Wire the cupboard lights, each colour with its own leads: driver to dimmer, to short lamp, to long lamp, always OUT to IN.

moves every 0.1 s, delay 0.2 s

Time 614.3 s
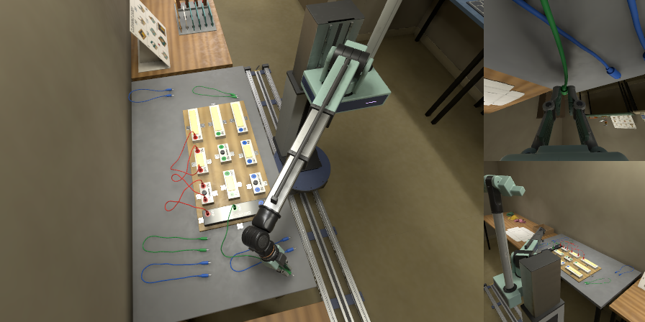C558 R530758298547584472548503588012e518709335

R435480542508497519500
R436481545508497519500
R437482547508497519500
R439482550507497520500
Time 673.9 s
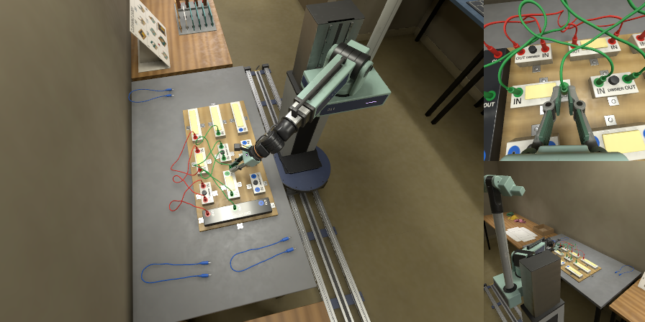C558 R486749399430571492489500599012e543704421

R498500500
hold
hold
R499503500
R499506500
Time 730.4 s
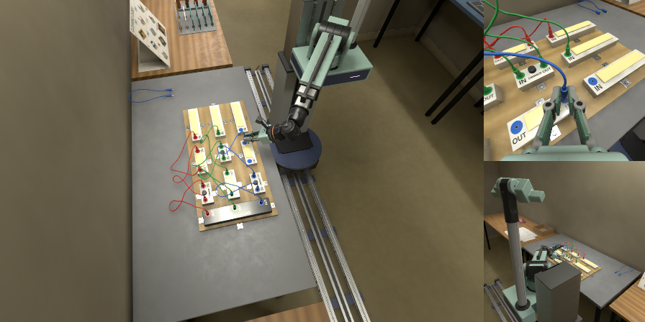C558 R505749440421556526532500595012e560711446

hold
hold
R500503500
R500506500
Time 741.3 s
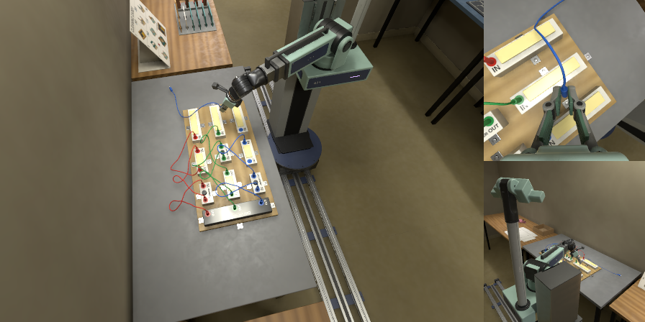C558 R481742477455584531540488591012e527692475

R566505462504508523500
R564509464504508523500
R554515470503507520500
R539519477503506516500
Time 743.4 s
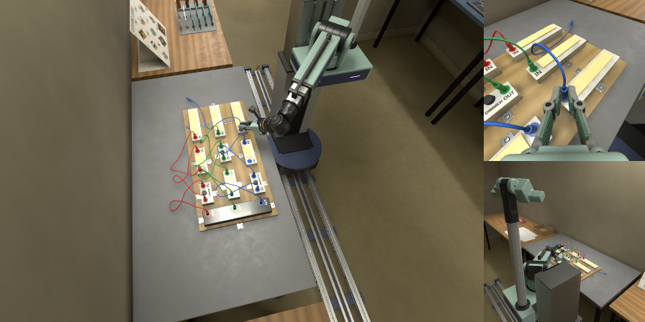C558 R500752459432557545555500583012e552712454

hold
hold
hold
R500504500
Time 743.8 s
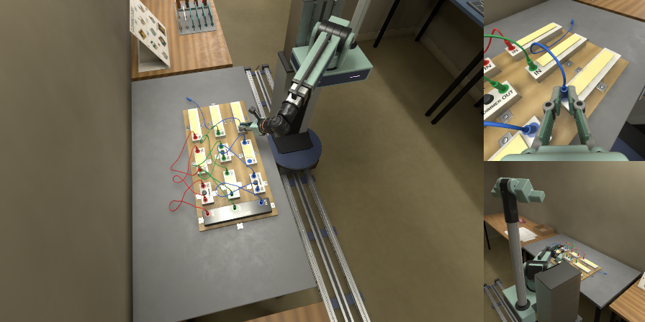C558 R500752459431557545555500584012e552713453

R500508500
R500511500
R500512500
R500512500
R500513500
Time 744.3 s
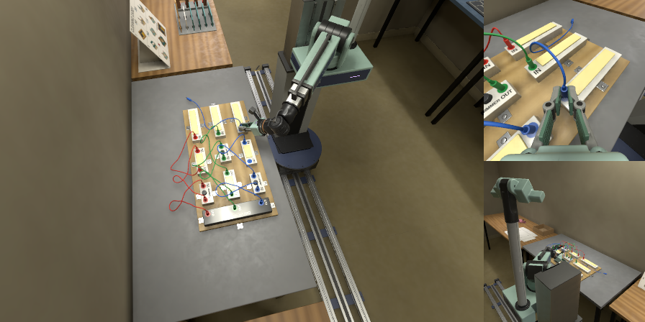C558 R500754459431556546555500583012e552715453

R500514500
R499513500
R499511500
hold
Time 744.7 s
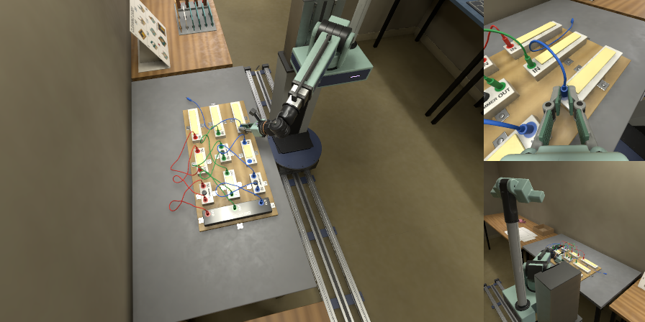C558 R500756459430555546555500584012e552717453

hold
hold
R499503500
R499499500
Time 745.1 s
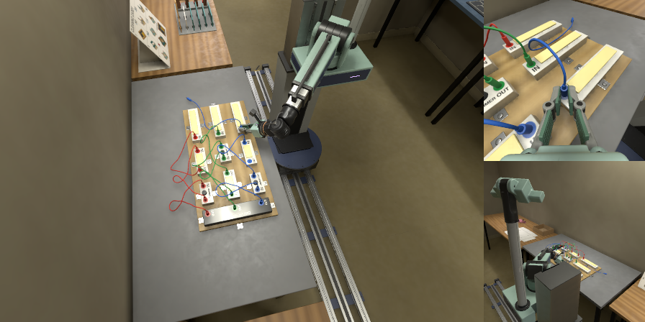C558 R500756459430555546555500584012e552717453

hold
hold
hold
R499499500500500500510
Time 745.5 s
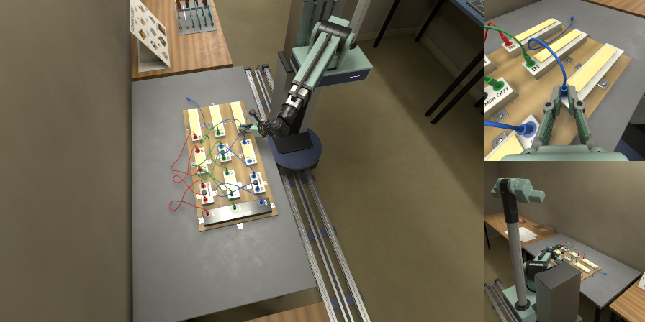C558 R500756459432557545555500583012e552716453

R499499500500500500508
R500499500
hold
R502499500
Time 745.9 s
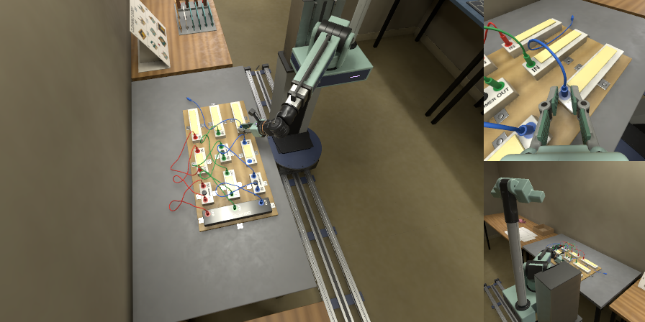C558 R500756459432557546555500583021e552716453

R506494496
R511487493
R511482493502497499500
R508479495505494496500
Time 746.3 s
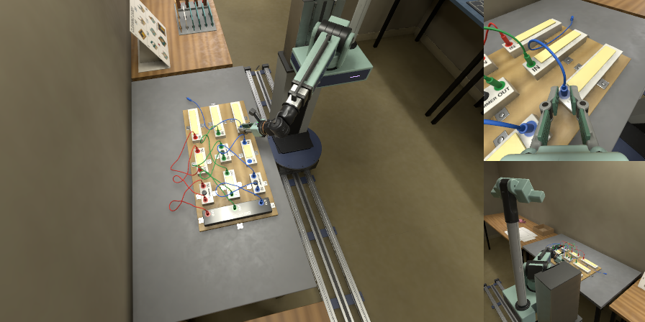C558 R501754458432557545555500583020e553714453

R504473498510490493500
R501466500513487491529
R498461503515484489500
R496459505516483489500
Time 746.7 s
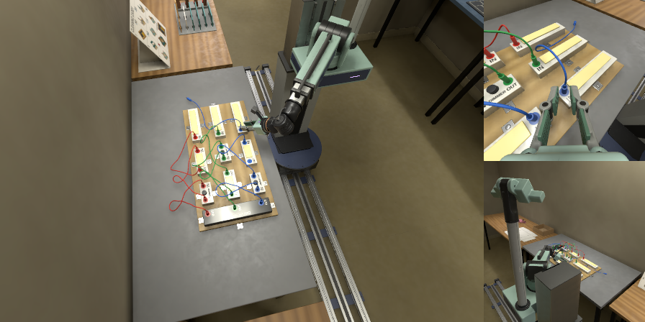C558 R503746457431558544547490587020e555708453

R492460508517483488500
R489461510517483488500
R485463513517483488500
R481465516516483488500
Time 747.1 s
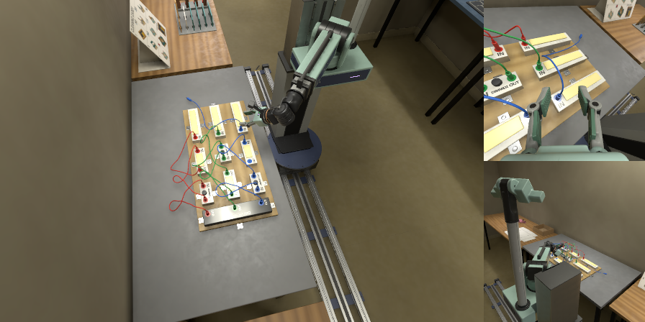C558 R501732459432560541526467591049e554697456

R478469518516482488500
R475472520517482488500
R473476522517482488500
R472479523517483489500
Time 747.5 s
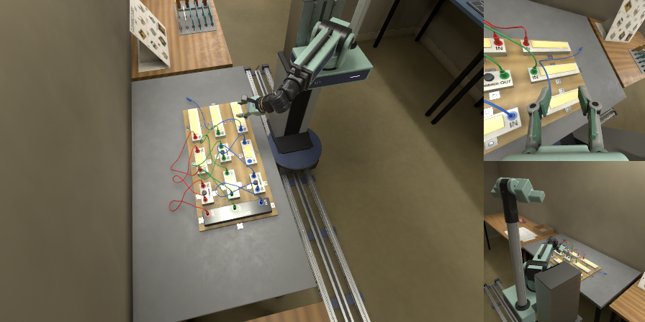C558 R494722465432563539503450586049e549687462

R470482525516483489500
R469486526517483489500
R468489526517482488500
R467492526517482488500
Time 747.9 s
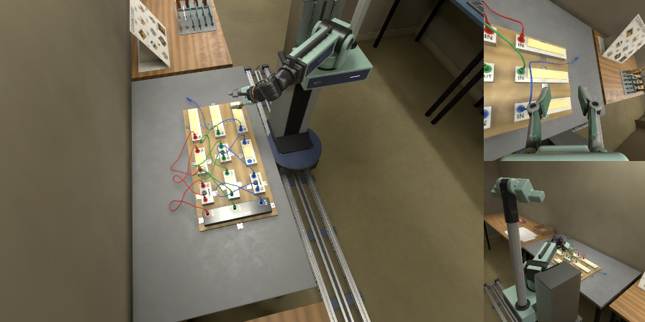C558 R485717473433564538481436575049e541682469

R467494527516482488500
R467496527516483488500
R467499527516483488500
R467501527517483488500
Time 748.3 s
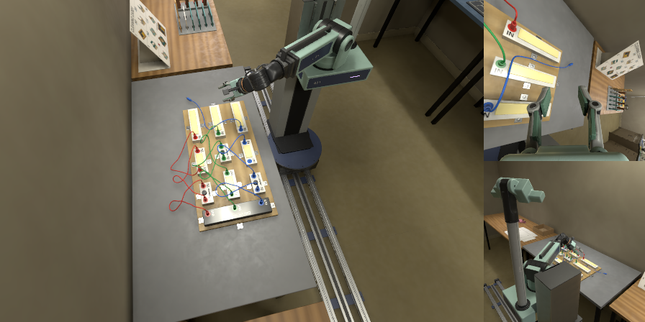C558 R475715481435567536459429557049e532679476

R467503527517482488500
R467504527517482488500
R467507526516483488500
R467508526516483488500
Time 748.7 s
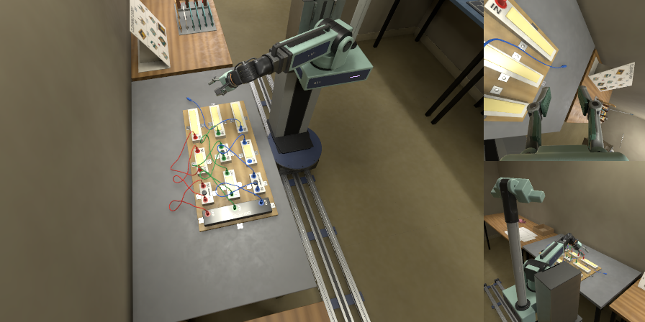C558 R466716489438569536442428538049e522678482

R468510526516483488500
R468512526517482488500
R469514525517482488500
R469515525517483488500
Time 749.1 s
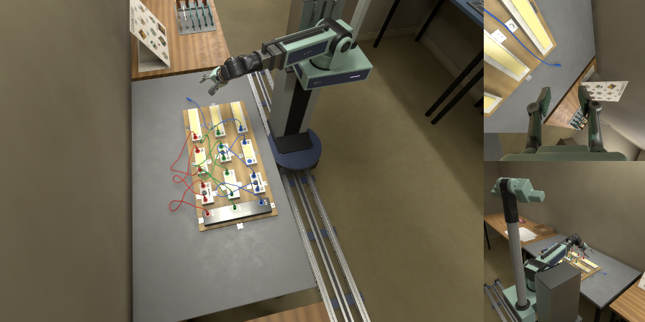C558 R456719497440571537428432513049e512680488

R469517524516483488500
R470518524516483488500
R471521523516482488500
R472522523517482488500
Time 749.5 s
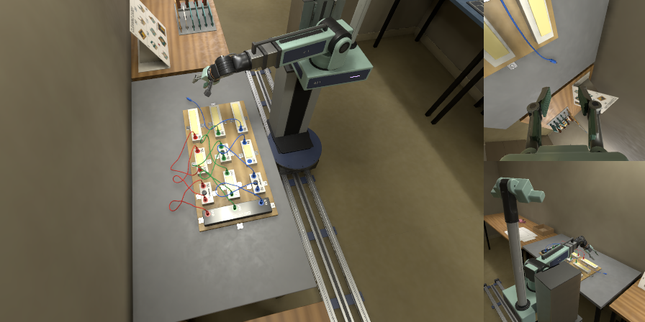C558 R446724505443572539419442488049e502683493

R473525522517483488500
R474526521517483488500
R476528519516483488500
R478531518516483488500
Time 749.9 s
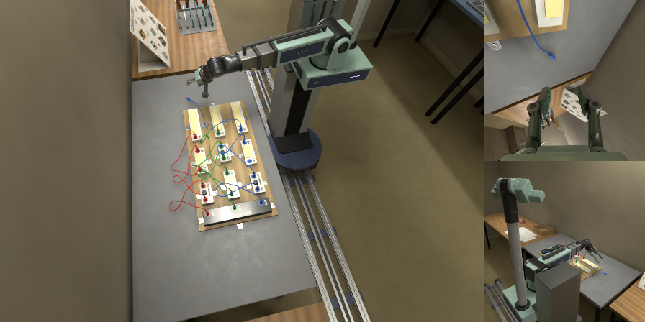C558 R438731512445573541417458463049e493689497

R480533516516483488500
R482536514516483488500
R485538511516483488500
R488539508516483488500
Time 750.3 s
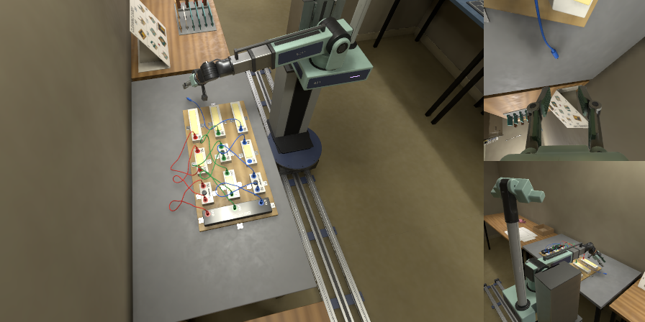C558 R431741517447573544422477442049e485697500

R492534506514485490500
R496528504511488492500
R498518502507492495500
hold
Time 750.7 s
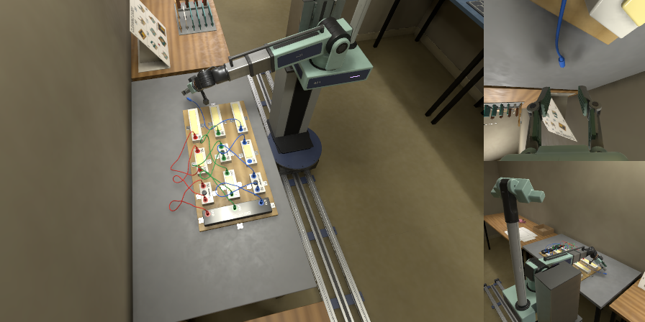C558 R428753520448572546432497427049e482707500

hold
hold
hold
R500514499500503500478
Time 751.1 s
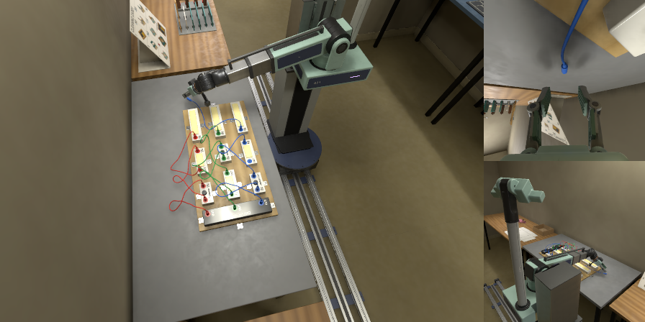C558 R428755520448572546434500425049e481709500

R499527499500504500500
R499532499500504500500
R499528499
R500519499
R500512499
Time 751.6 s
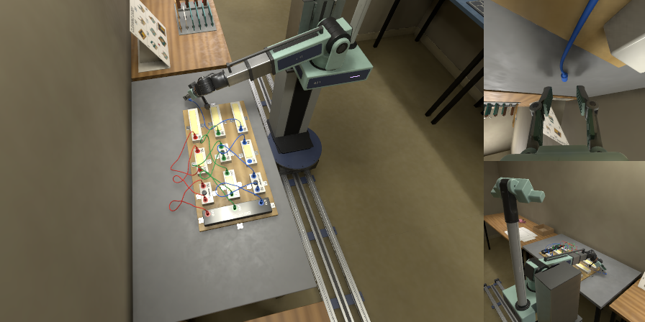C558 R428763520449571548431500428027e480716499

R500507500
hold
hold
R500500500500500499473
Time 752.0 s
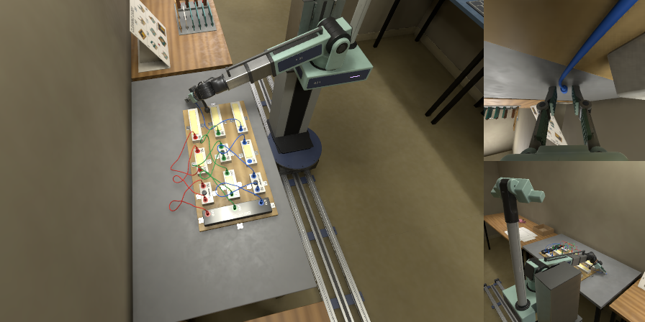C558 R428766520449571548431500428027e480719499

R500500500
hold
hold
hold
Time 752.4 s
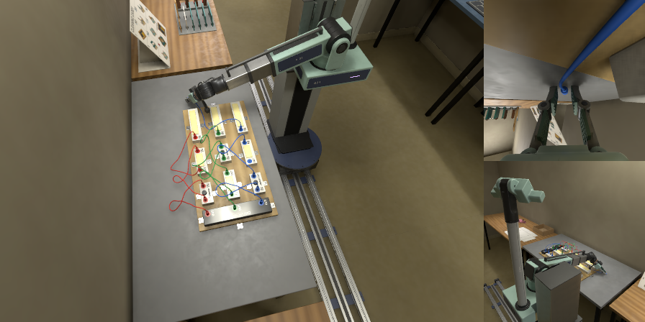C558 R428766520450572548431500428012e479719499

hold
R503492497497503501500
R507483493494506502500
R515473484489511503500
R522467475486514504500
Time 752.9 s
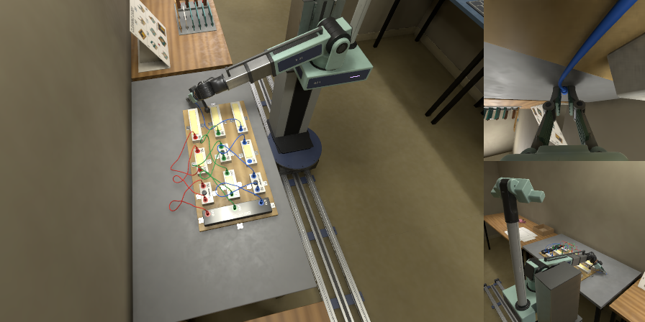C558 R428764519451573548429498430012e480717499

R529465468483517505500
R533467464482518505500
R536470462481518505500
R537472460481518505500
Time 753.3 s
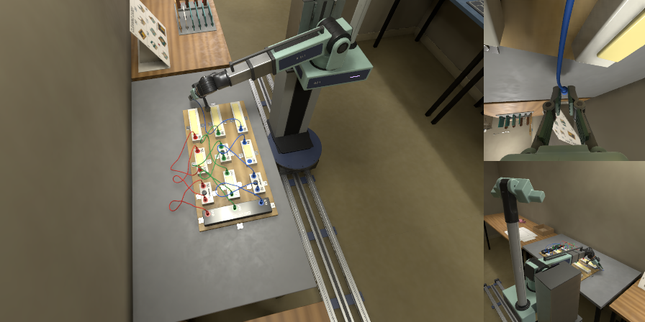C558 R436754510454578543419484444012e485706494

R538474459481518505500
R539475459481518505500
R539476459481518505500
R539478459481518505500
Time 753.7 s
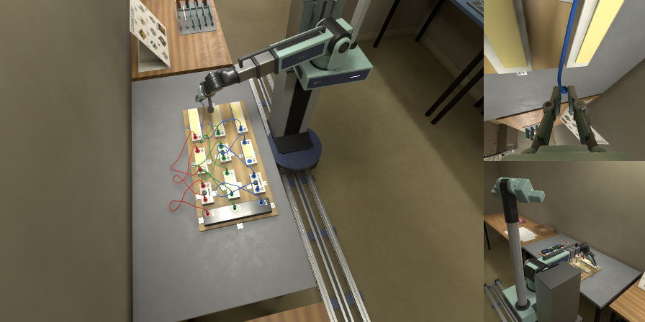C558 R447745497457583536412469465012e495696487

R539479459481518505500
R540480458482518505500
R540480458481518505500
R540482458481518504500
